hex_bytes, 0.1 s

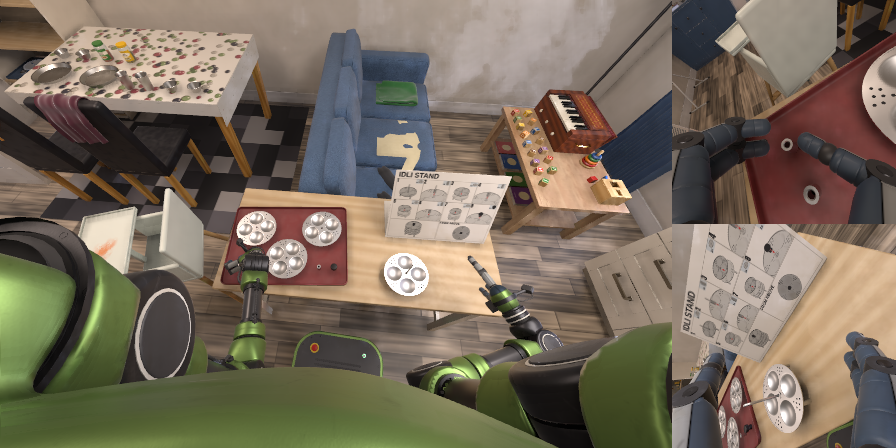R 472 795 252, -8 57 82, 55 71 -44, 126, tips 0 -75 146, 12 74 147, -12 74 147. L -394 914 346, -78 62 11, 46 43 78, 25, tips 0 22 129, 12 -21 130, -12 -21 130. Base. Camera 971, 0 87 49, 100 0 0

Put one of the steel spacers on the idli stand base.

8008008008008008000008008008008008008008008008007CD80C8437E57F87EDCB1800800800800800800800800800800800800
